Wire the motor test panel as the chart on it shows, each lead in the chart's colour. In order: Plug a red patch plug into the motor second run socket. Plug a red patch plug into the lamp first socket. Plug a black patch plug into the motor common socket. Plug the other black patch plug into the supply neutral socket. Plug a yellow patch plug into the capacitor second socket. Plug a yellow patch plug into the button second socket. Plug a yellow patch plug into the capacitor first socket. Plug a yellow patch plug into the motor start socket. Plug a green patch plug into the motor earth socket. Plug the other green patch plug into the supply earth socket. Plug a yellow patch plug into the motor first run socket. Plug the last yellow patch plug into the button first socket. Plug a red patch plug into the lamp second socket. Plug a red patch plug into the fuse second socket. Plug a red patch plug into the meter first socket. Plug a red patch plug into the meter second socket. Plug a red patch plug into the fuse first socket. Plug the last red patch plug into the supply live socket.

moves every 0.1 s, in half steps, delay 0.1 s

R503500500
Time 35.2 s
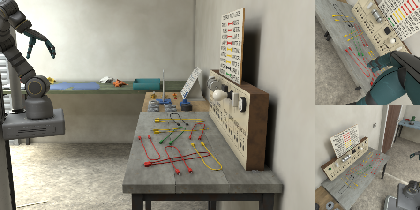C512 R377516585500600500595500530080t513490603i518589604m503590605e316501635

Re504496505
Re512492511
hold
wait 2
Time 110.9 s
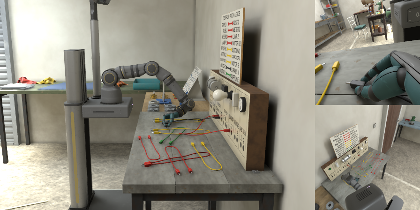C512 R513621691484553417402500519000t514530605i514549605m505536561e492544736

Rt500514495i501487495m500500497
Rt500511496i501489496
Rm500500497
hold
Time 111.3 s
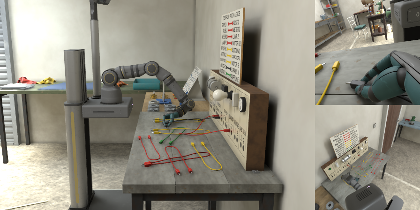C512 R512621691484553417402500519001t514530605i513549605m506537557e492544736

Rm500500497
hold
hold
Rm499497499
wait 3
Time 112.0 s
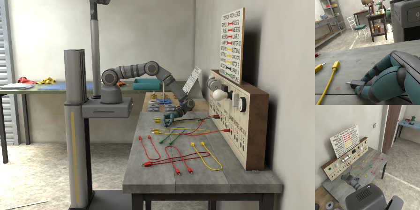C512 R512621691484553417402500519000t514530605i513549605m505534554e492544736

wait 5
R502478497501496498500
R506456495501488498500
R514434488501468498500
R522426484500448500500
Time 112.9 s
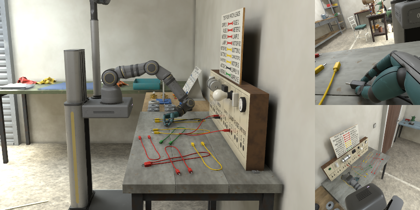C512 R513618691486553416401500516000t513530604i513549605m505534554e490539737

R531430478500432500500
R538438473500424500500
R543452470502418501500
R544460468502418501500
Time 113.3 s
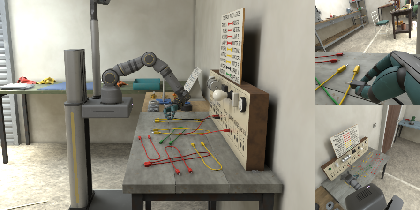C512 R518608687514553417401501484000t513530604i513549605m505534554e485526741

R545468466502416501500
R546474465500416500500
R546478465502416501500
R548480463502416501500
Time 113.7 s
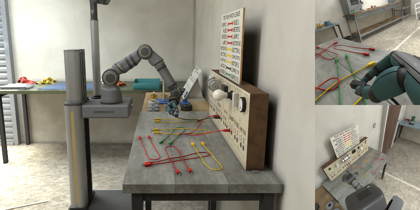C512 R525603683544554428414500448000t513530604i513549605m505534554e480519742

R548480463502416501500
R549480462502416501500
R553480460500416503500
R558480456500418503500
